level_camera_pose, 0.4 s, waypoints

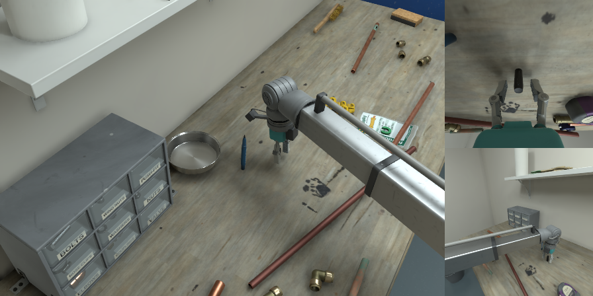R 161 810 834, 11 99 -8, 55 0 83, 39. Camera 837, 0 69 73, 100 0 0
R540703458511599492555500583039

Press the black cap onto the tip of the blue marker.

R538702460511599493555500583039
